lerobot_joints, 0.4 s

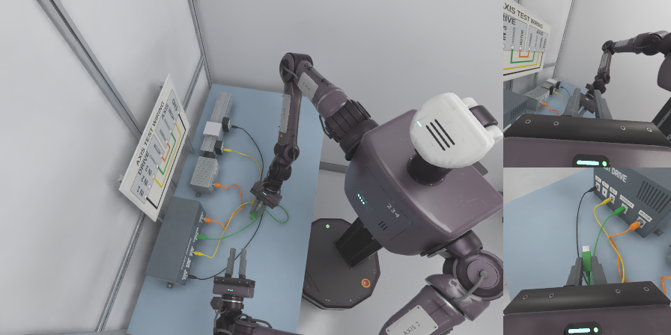R joints -32 78 -33 123 17 -20 54, 361 -261 974, 67 26 -70, 36 -93 0, 15. L joints 73 11 -97 51 -28 84 -121, 493 -108 1201, -57 -82 4, -79 56 27, 24. Torso joints 930. Base. Camera 510 94 2149, -18 -41 -90, -88 47 -4
{"right_j1.pos": -31.9, "right_j2.pos": 78.2, "right_j3.pos": -32.9, "right_j4.pos": 122.9, "right_j5.pos": 16.6, "right_j6.pos": -20.1, "right_j7.pos": 54.4, "right_grip.pos": 14, "left_j1.pos": 72.9, "left_j2.pos": 11.4, "left_j3.pos": -96.6, "left_j4.pos": 50.6, "left_j5.pos": -27.7, "left_j6.pos": 83.8, "left_j7.pos": -120.7, "left_grip.pos": 22, "t1.pos": 929.6, "forward.pos": 0.0, "left.pos": 0.0, "turn_left.pos": 0.0}

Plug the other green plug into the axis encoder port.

{"right_j1.pos": -35.0, "right_j2.pos": 81.2, "right_j3.pos": -31.2, "right_j4.pos": 121.9, "right_j5.pos": 19.9, "right_j6.pos": -29.2, "right_j7.pos": 67.4, "right_grip.pos": 0, "left_j1.pos": 64.7, "left_j2.pos": 19.3, "left_j3.pos": -76.2, "left_j4.pos": 61.4, "left_j5.pos": -34.3, "left_j6.pos": 81.4, "left_j7.pos": -111.1, "left_grip.pos": 22, "t1.pos": 929.5, "forward.pos": 0.0, "left.pos": 0.0, "turn_left.pos": 0.0}
